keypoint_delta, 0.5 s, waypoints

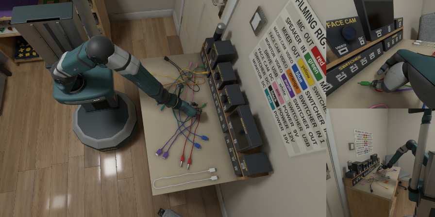R 227 945 395, 64 65 41, 53 1 -85, 9, tips 15 30 124, 15 64 125, 6 44 74. Base. Camera 996, 3 92 38, 100 -4 0

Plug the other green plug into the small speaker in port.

R538540523498499502495499511t500500500i500500500m500500500 B500500500
